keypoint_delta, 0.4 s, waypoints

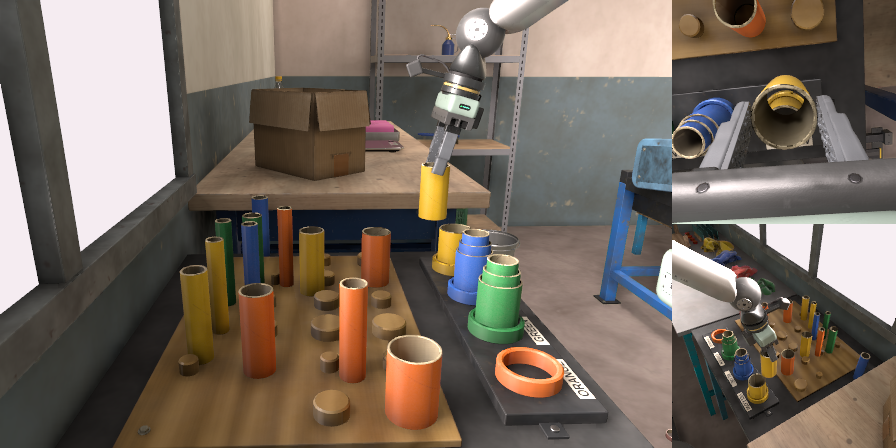R 175 161 865, -27 96 0, -2 -1 100, 49. Base. Camera 363, 0 30 95, 100 0 0

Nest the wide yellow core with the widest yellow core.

R541512497502500503499500494 B500500500
